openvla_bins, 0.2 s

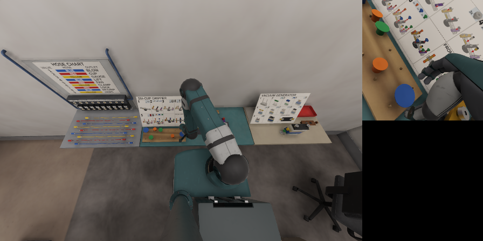R 17 98 1037, 2 46 89, -40 -81 43, 60, tips 15 9 124, 24 84 126, 6 84 125. Head 0 62. Camera 1037, 0 -47 -88

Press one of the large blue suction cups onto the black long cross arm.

126 129 129 126 128 129 159 128 128 128 128 128 128 128 128 128 128 128
